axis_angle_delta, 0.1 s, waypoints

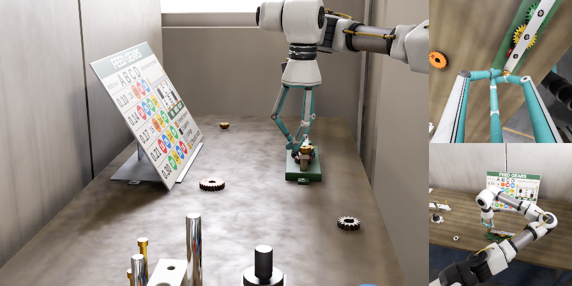R 350 -404 966, 2 -1 -100, -66 75 -2, 18, tips 0 -3 196, -21 -5 187, -1 -21 191. Base. Camera 1200 429 1324, -57 -77 -28, -80 60 -1

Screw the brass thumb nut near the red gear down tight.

position: -0.6 0.6 1.4; rotation: 0.39 0.61 0.69 1.4; gripper: 5.0; thumb: 0.0 2.7 -1.3; index: -0.8 -1.2 -0.9; middle: 3.3 0.3 -1.6
base: 0.0 0.1 0.0
